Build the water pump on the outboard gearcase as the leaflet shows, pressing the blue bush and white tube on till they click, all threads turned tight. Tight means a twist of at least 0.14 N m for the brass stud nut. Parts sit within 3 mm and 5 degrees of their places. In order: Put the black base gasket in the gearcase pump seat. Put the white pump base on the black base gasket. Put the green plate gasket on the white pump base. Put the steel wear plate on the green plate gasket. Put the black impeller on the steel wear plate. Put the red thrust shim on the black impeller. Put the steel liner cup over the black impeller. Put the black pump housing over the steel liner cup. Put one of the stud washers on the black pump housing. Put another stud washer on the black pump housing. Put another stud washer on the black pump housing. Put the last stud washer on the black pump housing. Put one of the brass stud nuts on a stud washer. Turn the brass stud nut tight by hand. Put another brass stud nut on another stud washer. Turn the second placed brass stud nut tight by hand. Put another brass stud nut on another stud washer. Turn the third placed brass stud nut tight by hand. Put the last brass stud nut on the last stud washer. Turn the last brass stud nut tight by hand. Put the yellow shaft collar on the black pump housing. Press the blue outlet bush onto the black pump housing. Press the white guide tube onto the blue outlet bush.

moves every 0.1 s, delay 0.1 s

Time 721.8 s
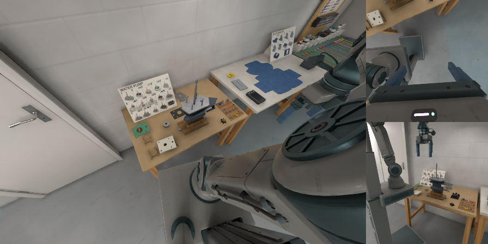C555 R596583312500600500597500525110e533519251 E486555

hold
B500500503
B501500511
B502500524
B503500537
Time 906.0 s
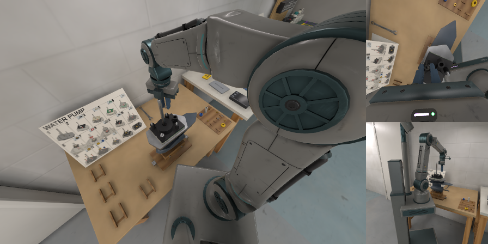C555 R482602340500600501594500466015e534518275 E509555

R502513493500504500500
R501508498
hold
hold
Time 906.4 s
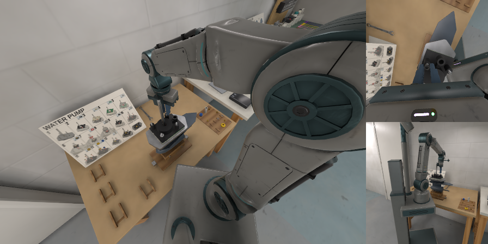C555 R482606338500600501592500461015e534518273 E509555

R500501500
R500503500
hold
R500502499
hold
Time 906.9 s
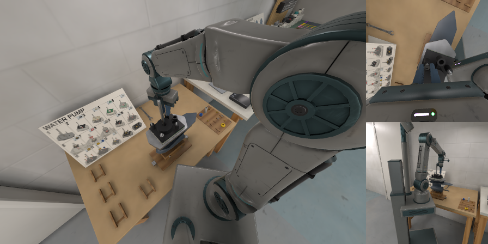C555 R482607337500600501592500461015e534518273 E509555

R500501500
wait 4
R501500500
hold
hold
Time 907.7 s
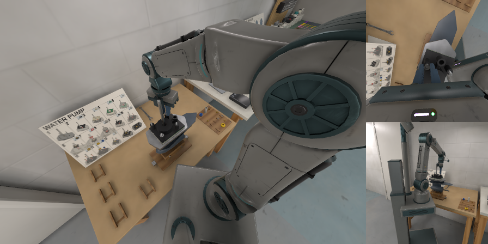C555 R482607337500600501592500461015e534518273 E509555

R500501500
hold
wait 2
R500501500
R500502500
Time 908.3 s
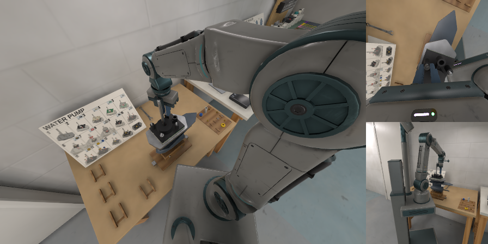C555 R482608337500600501592500461015e534518274 E509555

R500504500
R500504500
R500504500
R500503500
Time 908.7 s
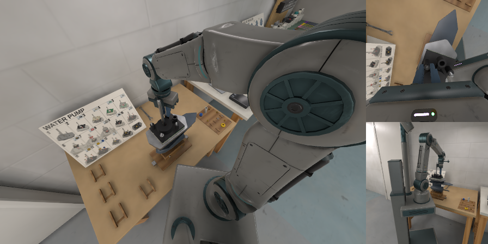C555 R482609337500600501592500461015e534518274 E509555

R500503500
hold
hold
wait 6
R501500500500500500509
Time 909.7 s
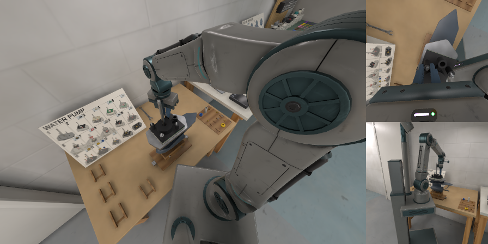C555 R482610337500600501592500461015e534518274 E509555

hold
hold
hold
R500496500
R500488501
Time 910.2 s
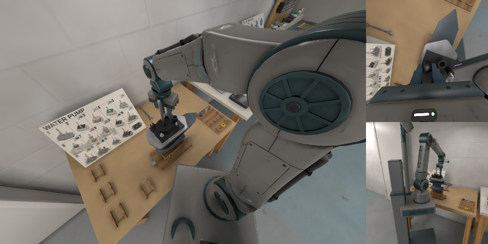C555 R482610337500600501592500461024e534518274 E509555

R504480505
R511475511500502500500
R521478518499504500500
R533487525499505500500
